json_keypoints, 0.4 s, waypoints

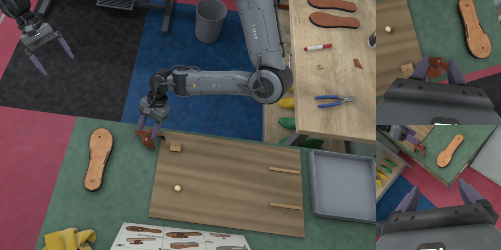R 472 -54 257, -7 62 -78, 100 4 -6, 94. L 345 275 108, 48 21 -86, 32 -94 -5, 48. Base. Camera 607 686 1119, -35 -30 -89, -76 64 8
{"right": {"points": [480.8, -128.6, 350.4, 415.1, -56.5, 260.2, 528.8, -52.2, 252.9]}, "left": {"points": [287.8, 250.0, 210.2, 355.8, 242.7, 106.0, 333.8, 306.9, 109.3]}, "base": [0.0, 0.0, 0.000]}

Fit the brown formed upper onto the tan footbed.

{"right": {"points": [480.7, -128.7, 350.4, 415.1, -56.6, 260.2, 528.8, -52.3, 252.9]}, "left": {"points": [284.7, 249.2, 184.0, 352.4, 244.7, 80.6, 333.3, 301.7, 83.1]}, "base": [-0.1, 0.1, 0.000]}
